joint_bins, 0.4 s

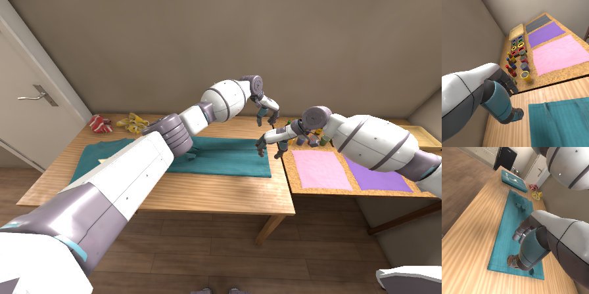R joints 53 59 -58 106 91 -59 -39, 578 -226 960, -1 0 -100, 28 96 0, 44, tips 22 26 153, 30 90 154, 6 90 154. L joints 74 -3 -66 47 76 -60 -36, 796 -246 968, 0 0 -100, -27 96 0, 44, tips 21 -26 153, 30 -90 154, 6 -90 154. Torso joints 567. Base. Head 0 49. Camera 107 0 1545, 66 0 -75, 0 -100 0

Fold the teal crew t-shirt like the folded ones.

119 127 164 142 114 118 132 95 128 128 128 128 128 128 128 128 128 129 129 164 157 85 108 138 95 128 128 128 128 128 128 128 128 128 99 128 128 128 128 128
